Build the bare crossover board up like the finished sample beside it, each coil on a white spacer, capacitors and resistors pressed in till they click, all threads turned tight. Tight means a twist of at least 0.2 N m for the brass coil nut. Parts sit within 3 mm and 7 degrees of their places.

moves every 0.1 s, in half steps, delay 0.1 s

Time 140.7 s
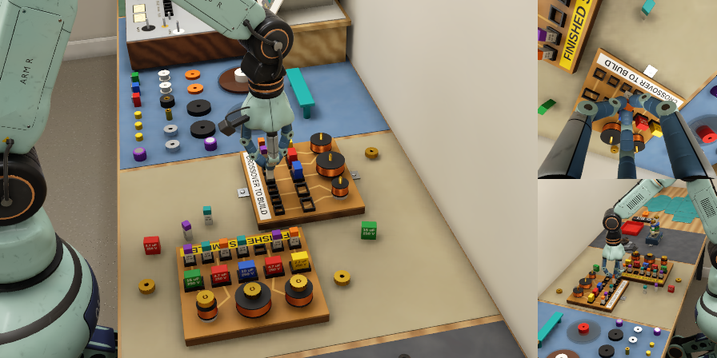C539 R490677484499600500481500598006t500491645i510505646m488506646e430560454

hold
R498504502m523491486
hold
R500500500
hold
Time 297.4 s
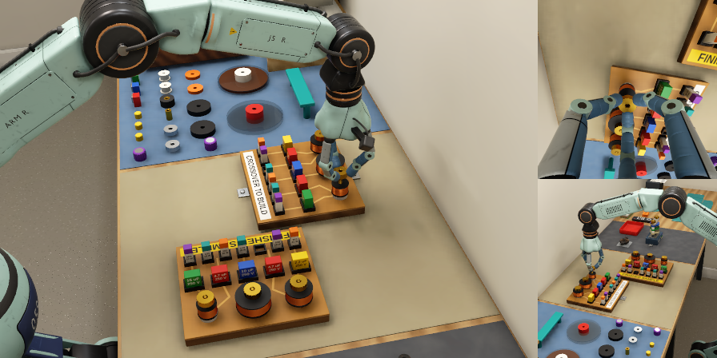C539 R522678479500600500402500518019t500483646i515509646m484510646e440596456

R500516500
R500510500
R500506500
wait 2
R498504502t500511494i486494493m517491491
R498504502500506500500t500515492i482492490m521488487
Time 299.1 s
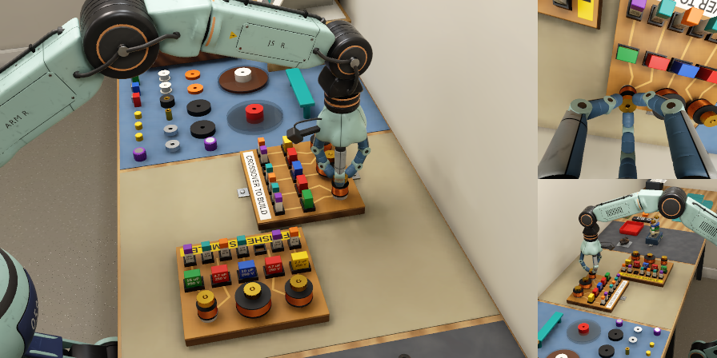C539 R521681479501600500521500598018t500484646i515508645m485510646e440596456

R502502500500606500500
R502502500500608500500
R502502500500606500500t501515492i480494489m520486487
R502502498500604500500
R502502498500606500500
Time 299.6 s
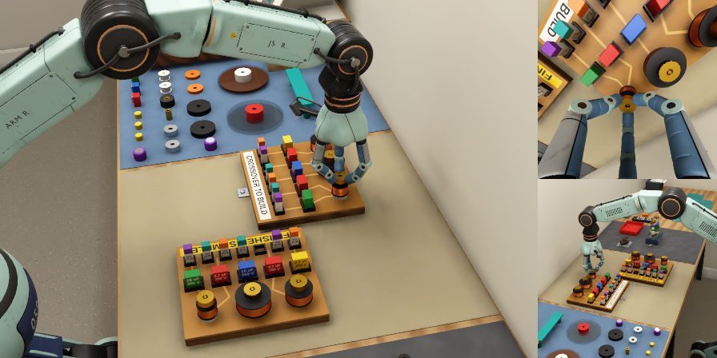C539 R521681480500600500593500536018t500484646i515508645m485510646e440597456

R502502498498606500500
R500502498498606500500
R501502496500608500500
R501502496500608500500
R501502496498608500500
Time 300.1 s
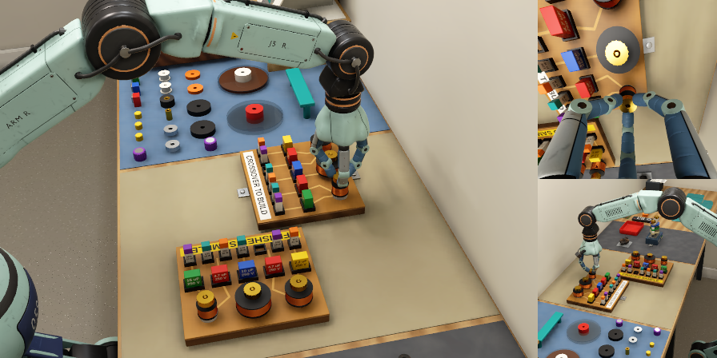C539 R522681480500600500581500441018t500484646i515508645m485510646e441597456

R501502496498606500500
R499502496498608500500
R499502496500606500500t501515492i480495490m520486487
R498502498500606500500
R496502497498604500500
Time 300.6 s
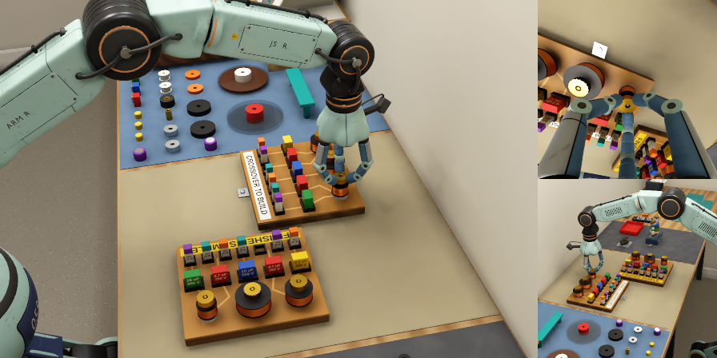C539 R522681480500600500494500400018t500484646i515508645m484510646e441597456

R496502497498606500500
R496502497500606500500
R496500497500600500500
R496500499498562500500
hold
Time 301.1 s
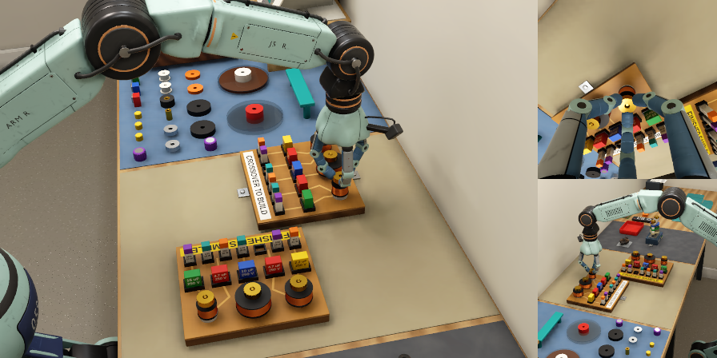C539 R522681479501600500417501444018t500483646i514509645m484509646e441597456

R498502500500504502500
hold
hold
R496502499500496500500t501512494i485495493m517490491
R496502499502486500500t500504498i495498498m506496497
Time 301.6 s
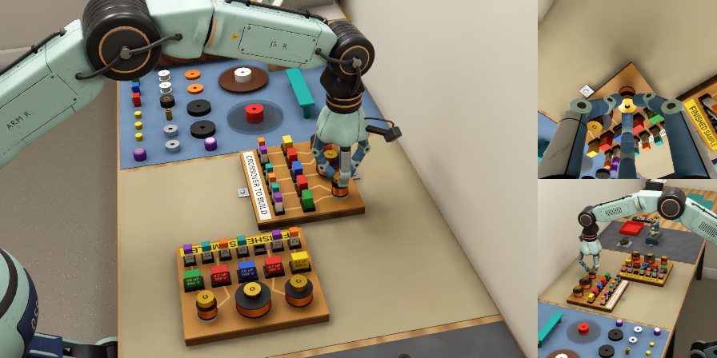C539 R522681479500600500415500448018t500483646i514509645m484509646e441597456

R498502500502450502500t500499500i501501500m499501500
R498502502500412502500t500497500i503502500m497502500
R498504502500394500500t500497500i503502500m497502500
R498502500502392500500m498502500
R500500498502390500500m499501500
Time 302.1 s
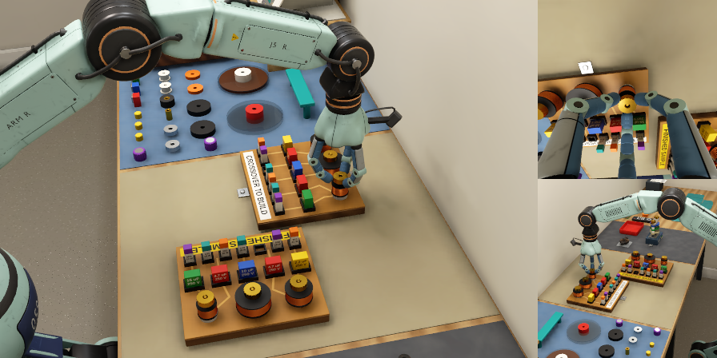C539 R521682479500600500465500406026t500479646i517511646m481511646e441597456

R500500500502390500500
R500500500502392500500
R500500500500392498500i501501500
R500500500500390498500t500499500i502501500
R500498500502394500500t500498500m499501500
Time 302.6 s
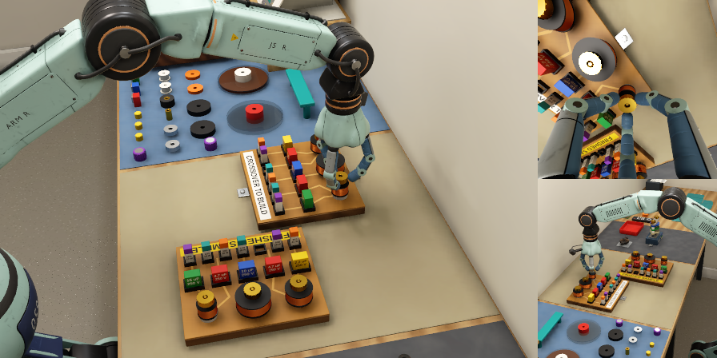C539 R521682479500600500562500422027t500479646i518511646m480511646e441597456

R500498500502392500500i502501501
R500500500500392500500
R500500500500392500500
R500500500500394500500
R500500500502392500500
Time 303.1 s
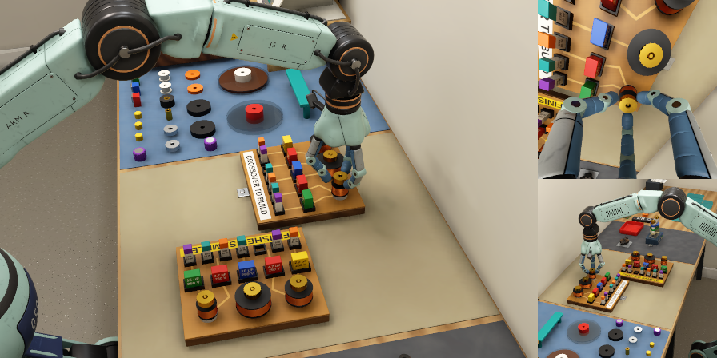C539 R521682479500600500599500512031t500477646i521512647m479512646e441597456

R500500500502392500500
R500500500500392500500
R500500500500392500500
R500500500500392500500
R500500500502390500500
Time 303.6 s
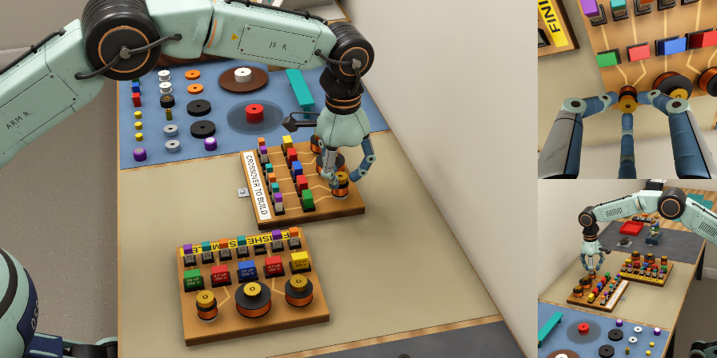C539 R521682479500600500542500591031t500477646i521512647m479512646e441597456

R500500502502392500500
R500502500500392500500
R500502500500392498500
R500500500502392498500
R500498500502390500500
